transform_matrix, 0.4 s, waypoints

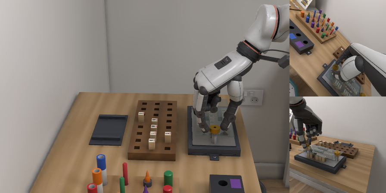R 343 -294 79, 1 -1 -100, 99 -10 2, 16, tips 21 41 177, 22 92 179, 10 64 102, -14 58 91, -30 57 82. Base. Camera 781 586 642, -25 -86 -44, -96 28 -2
matrix: 0.105 0.994 0.015 0.343 0.994 -0.105 -0.007 -0.294 -0.006 0.016 -1.000 0.079; gripper: 0.016; thumb: 0.021 0.041 0.177; index: 0.022 0.092 0.179; middle: 0.010 0.064 0.102; ring: -0.014 0.058 0.091; little: -0.030 0.057 0.082
base: 0.000 0.000 0.000

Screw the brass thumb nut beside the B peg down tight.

matrix: 0.105 0.994 0.014 0.343 0.994 -0.105 -0.008 -0.294 -0.006 0.015 -1.000 0.079; gripper: 0.003; thumb: 0.002 0.050 0.177; index: 0.042 0.084 0.179; ring: -0.014 0.058 0.090
